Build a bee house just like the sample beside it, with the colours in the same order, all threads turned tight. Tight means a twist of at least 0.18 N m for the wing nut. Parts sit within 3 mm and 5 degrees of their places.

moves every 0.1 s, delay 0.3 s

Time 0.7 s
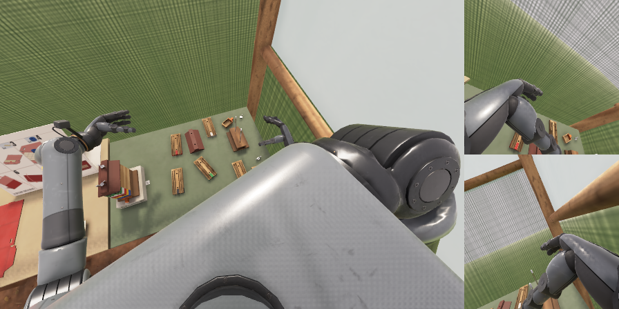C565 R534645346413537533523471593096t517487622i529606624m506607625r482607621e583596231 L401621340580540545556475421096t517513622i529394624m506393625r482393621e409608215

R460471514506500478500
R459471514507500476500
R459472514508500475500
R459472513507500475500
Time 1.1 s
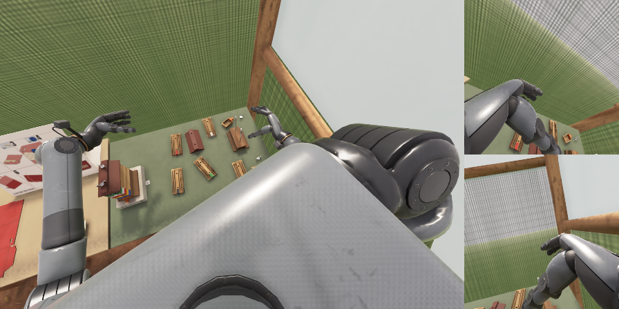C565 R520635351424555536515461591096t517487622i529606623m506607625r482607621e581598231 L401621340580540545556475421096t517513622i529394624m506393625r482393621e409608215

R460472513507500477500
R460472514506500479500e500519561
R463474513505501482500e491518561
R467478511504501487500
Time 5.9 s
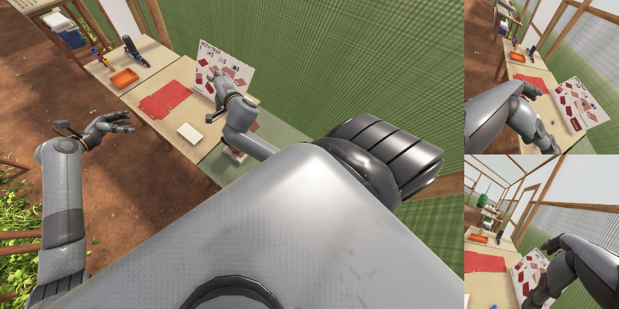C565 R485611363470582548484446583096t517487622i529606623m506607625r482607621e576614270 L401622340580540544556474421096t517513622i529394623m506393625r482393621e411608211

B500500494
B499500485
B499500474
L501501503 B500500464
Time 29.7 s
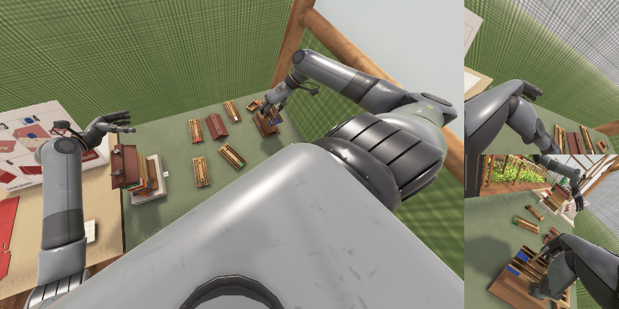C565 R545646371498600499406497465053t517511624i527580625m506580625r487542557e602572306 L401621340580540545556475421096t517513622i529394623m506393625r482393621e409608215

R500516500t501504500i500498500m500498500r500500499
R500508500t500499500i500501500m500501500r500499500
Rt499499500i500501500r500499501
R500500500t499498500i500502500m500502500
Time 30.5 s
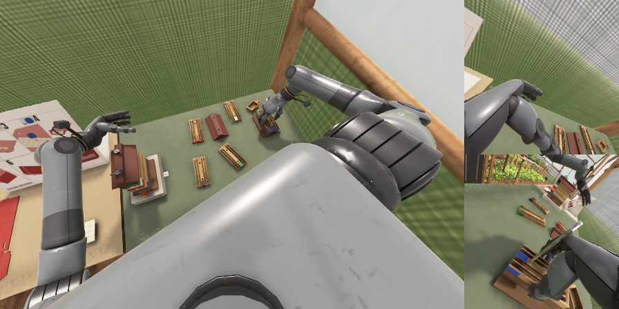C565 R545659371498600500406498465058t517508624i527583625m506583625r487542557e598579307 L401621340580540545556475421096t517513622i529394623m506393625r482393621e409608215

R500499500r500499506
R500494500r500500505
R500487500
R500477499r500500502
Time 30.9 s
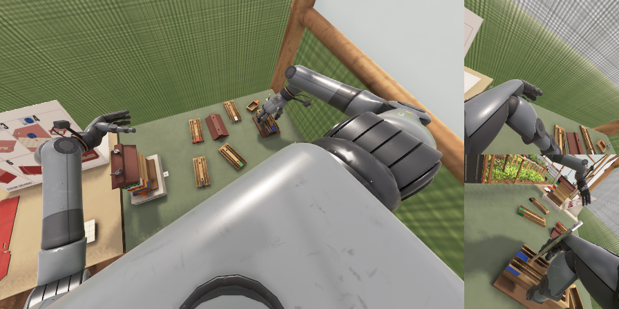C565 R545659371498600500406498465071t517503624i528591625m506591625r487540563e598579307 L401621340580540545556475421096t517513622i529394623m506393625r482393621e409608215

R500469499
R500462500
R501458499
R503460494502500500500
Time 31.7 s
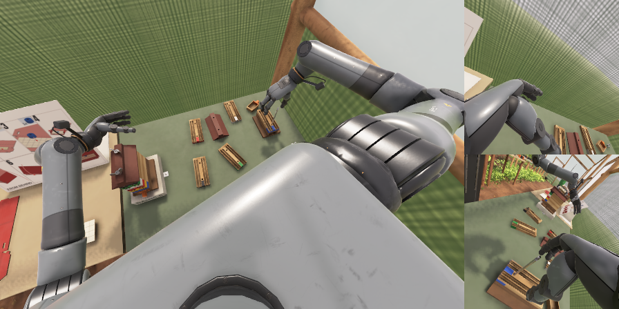C565 R547633368499600504406500466071t517503624i528591625m506591625r487540566e607565301 L401621340580540545556475421096t517513622i529394623m506393625r482393621e409608214

R524498451514502496500e511506423
R525504451509502496500e498520423
R525509452503502496500e486528429
R525516453497502497500e477532440
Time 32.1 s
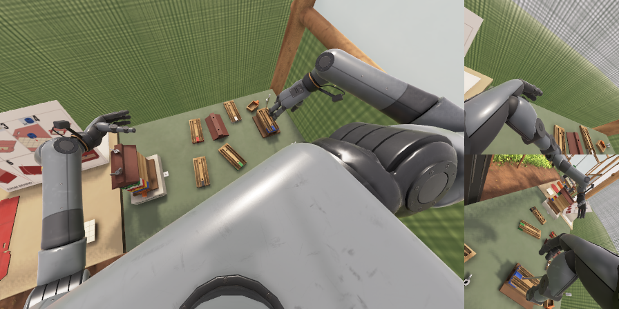C565 R555628351503597525406511469071t517503624i528591625m506591625r487540566e614566272 L401621340580540545556475421096t517513622i529394623m506393625r482393621e408608215

R525522454491502498500e470536451
R523528457487501501500e470533466
R520534460484501504500e481518479
R518541466485501505500e491507490
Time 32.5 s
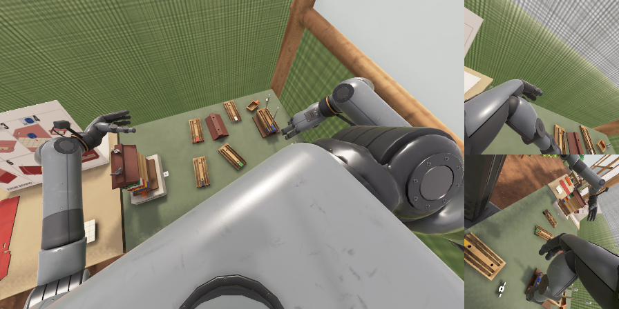C565 R567633330509597524405515472071t517503624i528591625m506591625r487540566e605579244 L401621340580540545556475421096t517513622i529394623m506393625r482393621e409608215

R516544472488501505500
R511541480492500504500
R506535487496500502500
R503524493498500500500
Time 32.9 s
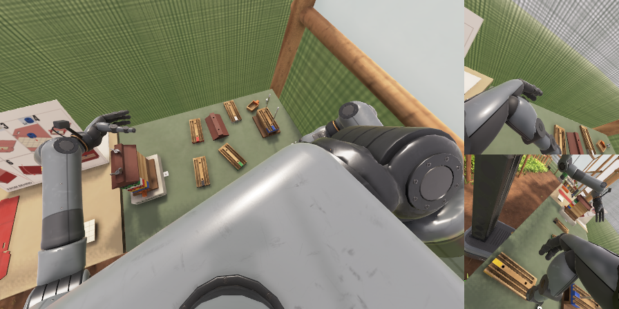C565 R575650314502600504404503471071t517503624i528591625m506591625r487540566e599584237 L401621340580540545556475421096t517513622i529394623m506393625r482393621e409608215

R501513497
R500506500
hold
hold
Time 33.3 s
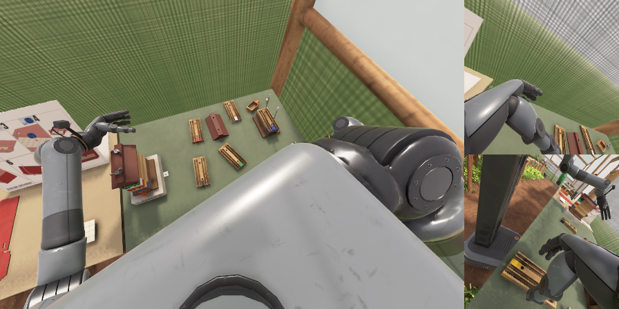C565 R577661311500600500404500471071t517503624i528591625m506591625r487540566e598586238 L401621340580540545556475421096t517513622i529394623m506393625r482393621e409608215

hold
R500504500i500501500
R501510500t500504500i500499500m500498500
R501514500t500501500
R501515500t500501500i500500499m500499500
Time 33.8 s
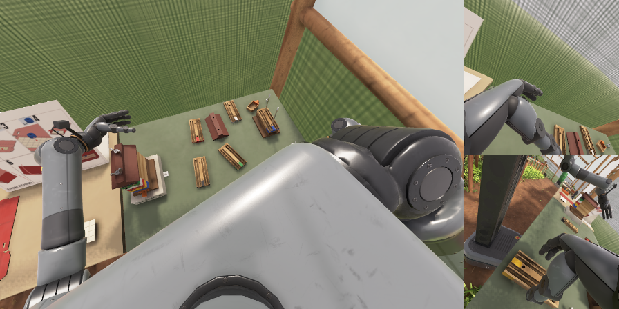C565 R577662311500600500404500471071t517503624i528591625m506591625r487540566e598587239 L401621340580540545556475421096t517513622i529394623m506393625r482393621e409608215

R500513500t500505500i500498500m500497499r500500499
R500509500t500504500i500497500m500495500r500500501
Rt500504500i499494500m500495500
Rt500504500m500495500r500500501
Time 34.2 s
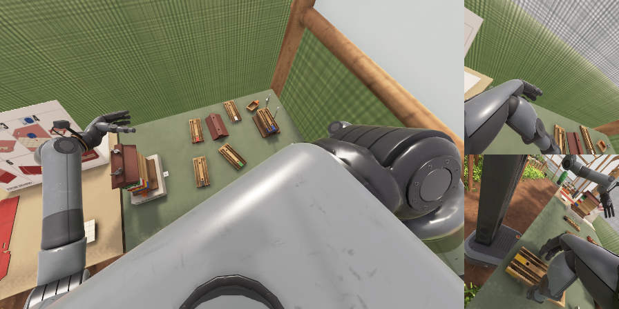C565 R577667311500600500404500471069t517504624i528590625m506589625r487540566e597588240 L401621340580540545556475421096t517513622i529394623m506393625r482393621e409608215

Ri500495500m500495500
Rt500504500i500495500m500495500
Rt500499500i500495500m500501500
Ri500499500m500499500
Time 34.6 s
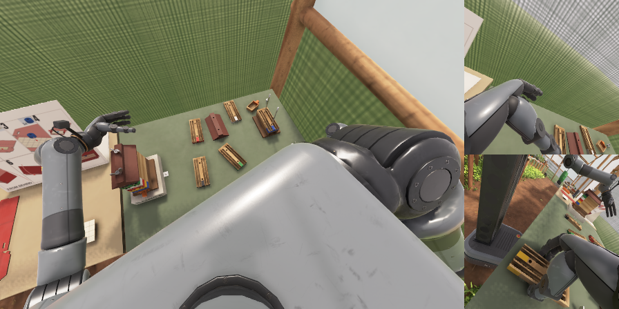C565 R577669311500600500404500471059t517509624i527585625m506584625r487540567e597589240 L401621340580540545556475421096t517513622i529394623m506393625r482393621e409608215

Rt500505500i500499500m500497500r500500499
Rt501512499i500497500m500494499r500500497
Rt501515499i500495500m500494499
Ri500494500r500500497
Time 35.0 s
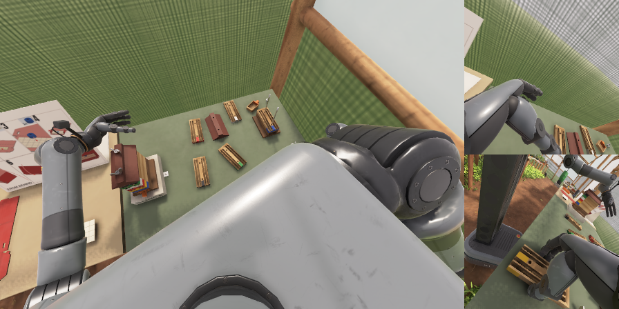C565 R577669311500600500404500471057t516509624i527582625m506582625r487540567e597589240 L401621340580540545556475421096t517513622i529394623m506393625r482393621e409608215

Rt501514499i499492500m500492499r500500497
R500497500i499492499m500492498r500500497
R500492500r500500497
R499482502r500500497
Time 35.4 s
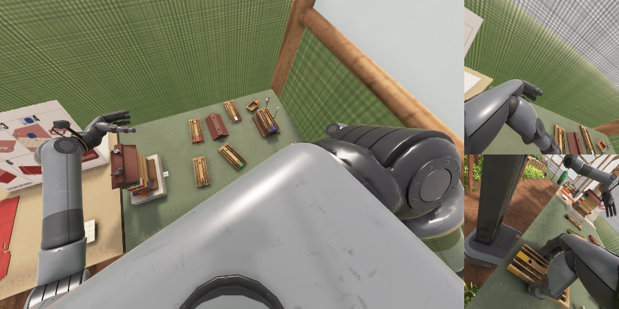C565 R577669311500600500404500471053t517511624i527582625m506581625r487540564e597589240 L401621340580540545556475421096t517513622i529394623m506393625r482393621e409608215

R498472504
R496460507i500494500m500493499r500501497
R493452512
R490449518499499501500
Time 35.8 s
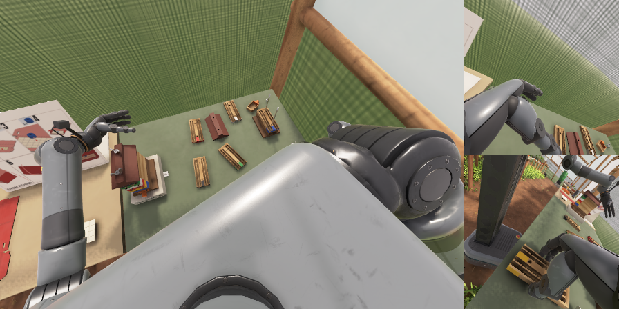C565 R577665311500600500404500471053t517511624i527581625m506580624r487540560e597588239 L401621340580540545556475421096t517513622i529394623m506393625r482393621e409608215

R488449523r500501499
R485453530500499500500
R482457534500499500500
R480462538500498501500
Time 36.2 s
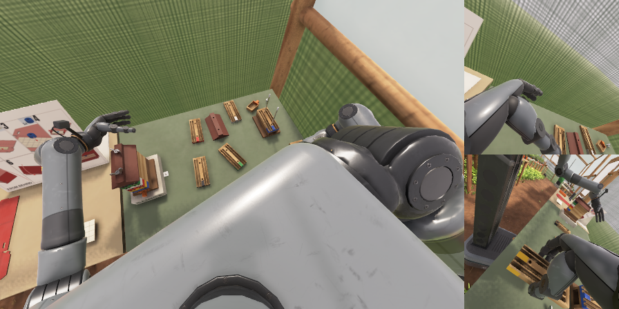C565 R574643317500600499404500470053t517511624i527581625m506581625r487541557e602583243 L401621340580540545556475421096t517513622i529394623m506393625r482393621e409608215

R478468541
R477475545500499500500
R475480547501499500500
R474486548501498500500
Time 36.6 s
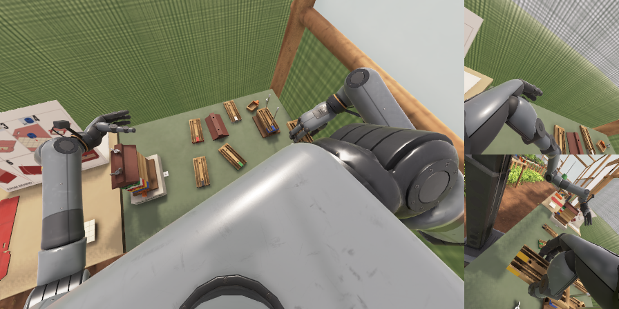C565 R567627330500600500405500469053t517511624i527581625m506581625r487542557e606584256 L401621340580540545556475421096t517513622i529394623m506393625r482393621e409608215

R474492549
R476498546501499501500
R478504542501499501500
R484509531
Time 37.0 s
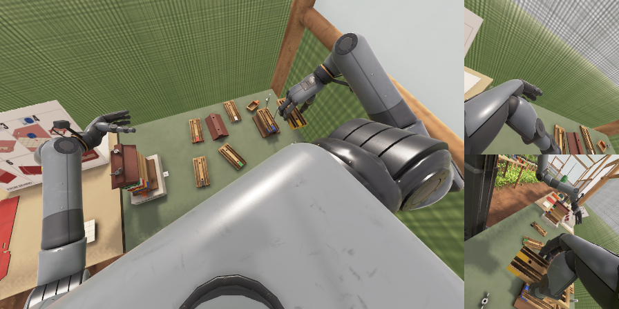C565 R555617353500600500406500466053t517511624i527581625m506581625r487542557e604583287 L401621340580540545556475421096t517513622i529394623m506393625r482393621e409608215

R490511519
R495509508
R498506502
hold
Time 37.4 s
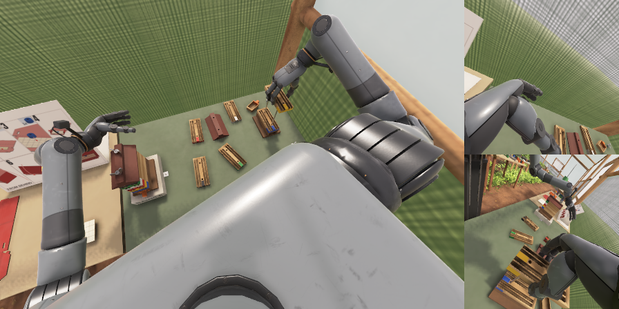C565 R547619368500600499406500465053t517511624i527581625m506581625r487542557e600583299 L401621340580540545556475421096t517513622i529394623m506393625r482393621e409608214

hold
hold
R500501500500499500500
R501502499
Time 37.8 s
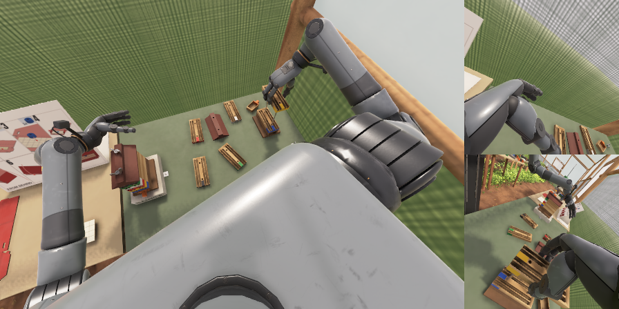C565 R546622371500600500406500465053t517511624i527581625m506581625r487542557e598584302 L401621340580540545556475421096t517513622i529394623m506393625r482393621e409608215

R501503499
R500504500
R500504500
R500504500
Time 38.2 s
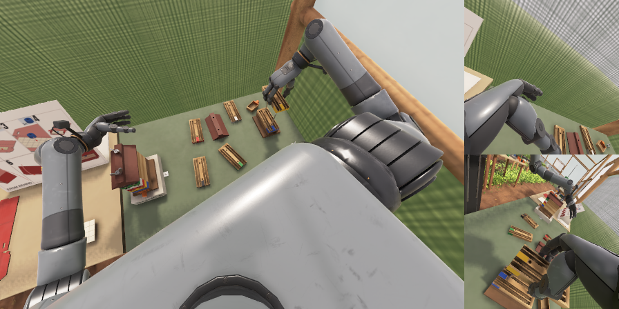C565 R546622371500600500407500464053t517511624i527581625m506581625r487542557e598584301 L401621340580540545556475421096t517513622i529394623m506393625r482393621e409608215

R500505500
R500504500
R500504500
R500504500
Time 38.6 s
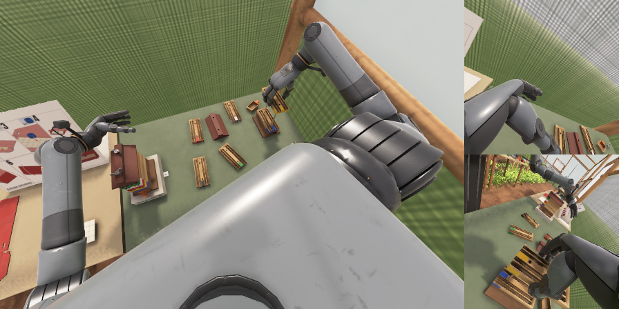C565 R546624371500600500407500464053t517511624i527581625m506581625r487542557e598584301 L401621340580540545556475421096t517513622i529394623m506393625r482393621e409608215

hold
R500501499
R500500499
hold
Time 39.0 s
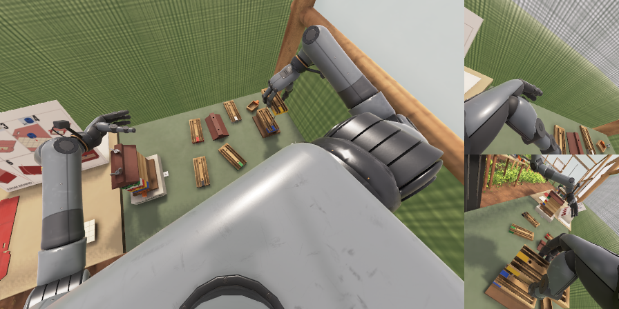C565 R546626371500600500407500464053t517511624i527581625m506581625r487542557e598585301 L401621340580540545556475421096t517513622i529394623m506393625r482393621e409608215

hold
R500506500
R500514500
R500522500
R500527500
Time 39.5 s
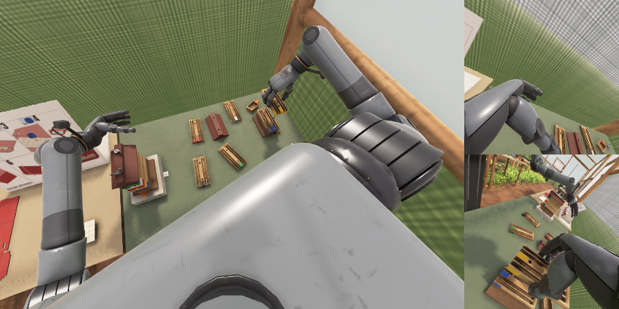C565 R546626371500600500407500464053t517511624i527581625m506581625r487542557e598585301 L401621340580540545556475421096t517513622i529394623m506393625r482393621e409608215

R500530500
R500530499
R500530499
R500529500
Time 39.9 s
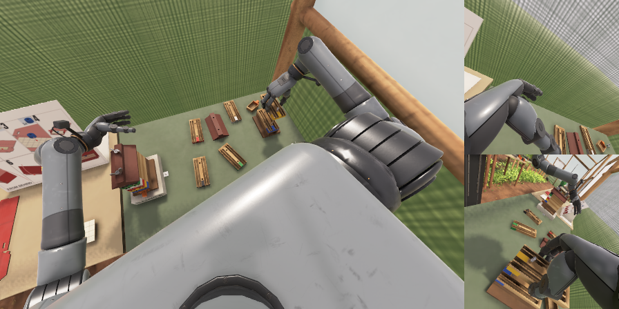C565 R546635371499600500407499464053t517511624i527581625m506581625r487542557e596587300 L401621340580540545556475421096t517513622i529394623m506393625r482393621e409608215

R500525500
R500520500t500511499i500495499m500494499r500501500
R500512499t500504500i500498500m500498500r500501500
R500506499t500499500i500501500m500501500r500499500
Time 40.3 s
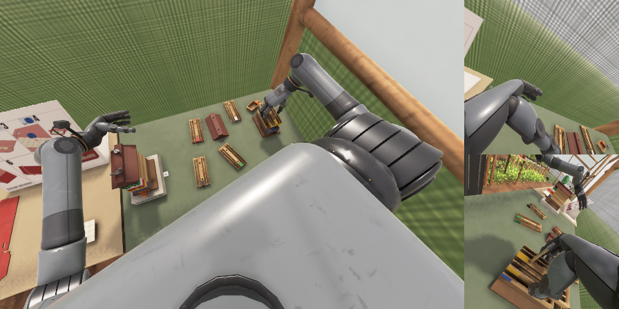C565 R546649371499600500407499464053t517511624i527581625m506581625r487542557e594591300 L401621340580540545556475421096t517513622i529394623m506393625r482393621e409608215

Rt500499500i500502500m500501500r500499500
Rt500498500i500502500m500502500
Rt500498500i500503500m500502500
Rt500495500i500505500m500506500r500500502
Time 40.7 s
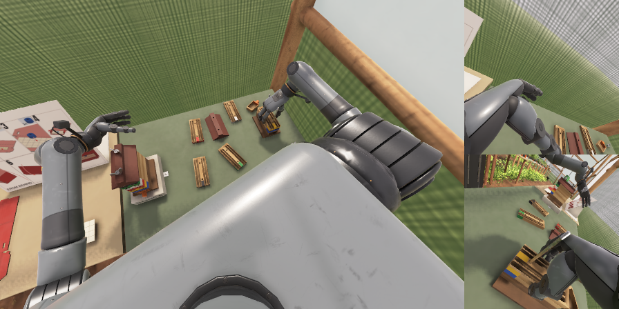C565 R546655370499600500407499464055t516510624i527582625m506582625r486543557e592593300 L401621340580540545556475421096t517513622i529394623m506393625r482393621e409608214

Rt500494500i501507500m500507500r500499505
Rr500499505
Rr500499506
R500498500r500499505
R500493500
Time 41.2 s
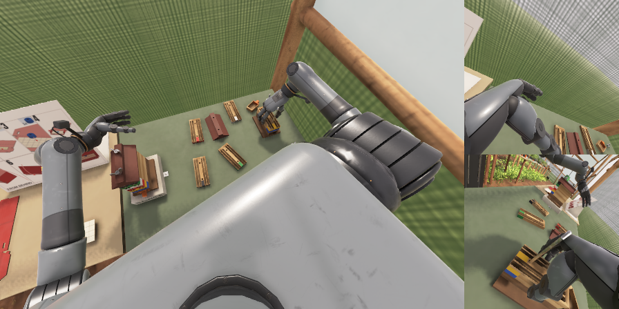C565 R546655370499600500407499464066t516505624i527588625m506588625r487541559e592593300 L401621340580540545556475421096t517513622i529394623m506393625r482393621e409608215

R500485500r500500502
R500474500
R499466500
R498462500
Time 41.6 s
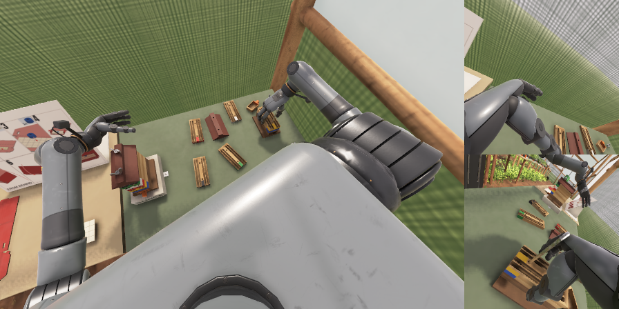C565 R546654371499600500407500464071t516503624i528591625m506590625r487540566e593593300 L401621340580540545556475421096t517513622i529394623m506393625r482393621e409608214

R492465499501500500500
R481476497505500500500
R469490495510501502500
R456505493515501504500
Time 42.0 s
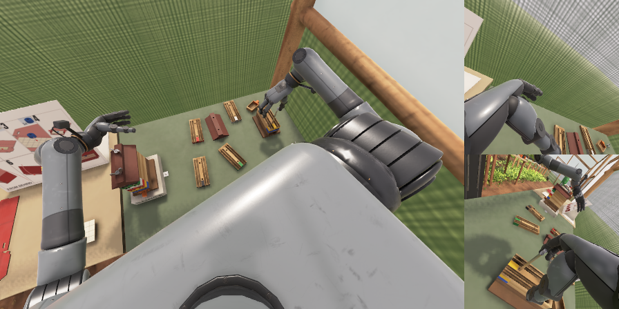C565 R545640371500600500407500464071t516502624i528591625m506590625r487540566e595589300 L401621340580540545556475421096t517513622i529394623m506393625r482393621e409608215

R447514491519502506500
R443517490520502509500
R442518490518502510500
R442519492512502510500
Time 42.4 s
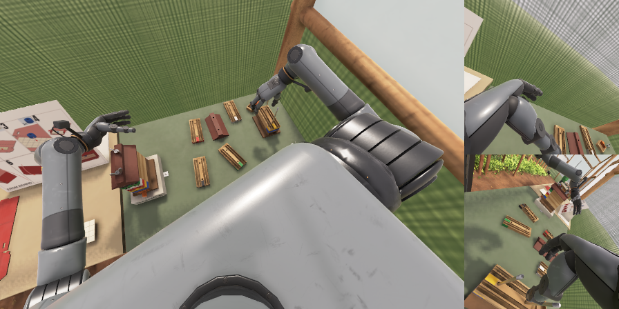C565 R532635369497599514406503466071t516502624i528591625m506590625r487540566e596591296 L401621340580540545556475421096t517513622i529394623m506393625r482393621e409608215

R441518493504502509500
R440519495495502506500
R440518496488502501500
R439518496483503496500
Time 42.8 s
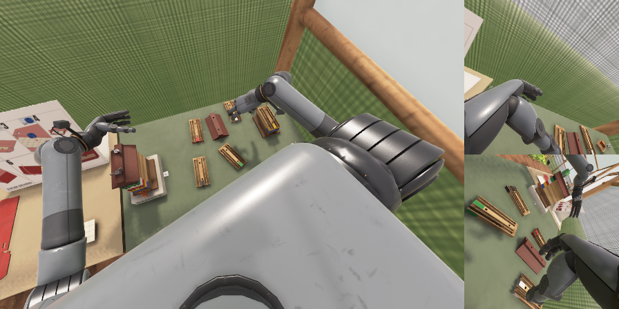C565 R507642366486591538405498469071t516502624i528591625m506590625r487540566e590601289 L401621340580540545556475421096t517513622i529394623m506393625r482393621e409608215

R440518496480503492500
R441517496481502490500e439504536
R445516497485502491500e441501528
R455516496491501493500
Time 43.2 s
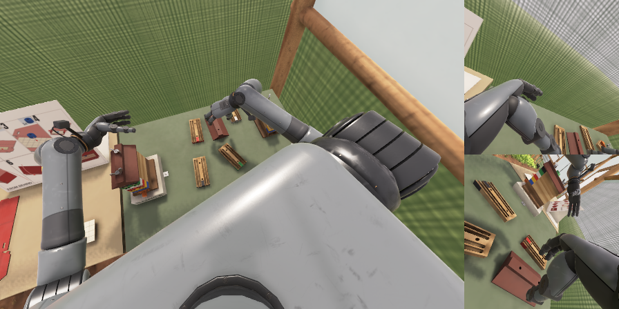C565 R478652363487597520404493475071t516502624i528591625m506590625r487540566e567609304 L401621340580540545556475421096t517513622i529394623m506393625r482393621e409608214

R469515497495500496500
R484511498
R495507499
R499503500
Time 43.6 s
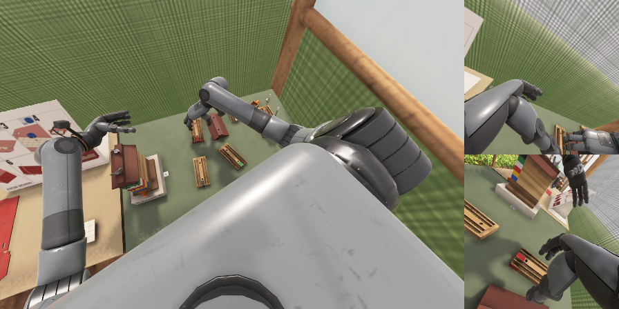C565 R457659361500600500403500477071t516502624i528591625m506590625r487540566e546608313 L401621340580540545556475421096t517513622i529394623m506393625r482393621e409608214

hold
hold
hold
R500505500t501503500i500497500m500498500
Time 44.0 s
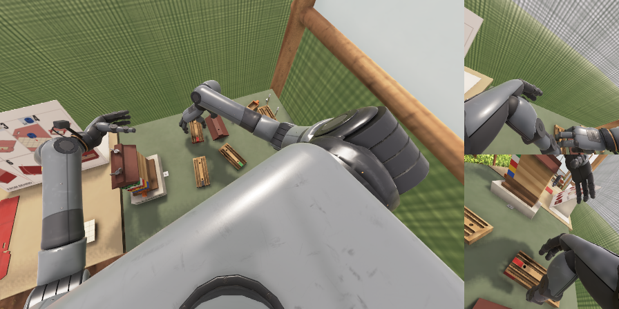C565 R453662361500600499403500477071t516502624i528591625m506590625r487540566e543608313 L401621340580540545556475421096t517513622i529394623m506393625r482393621e408608215

R500510500i500498500
R500514500501501500500t500501500
R500515501t500502500i500499500m500499500
R500513500t500506500i500497500m500497499r500500499
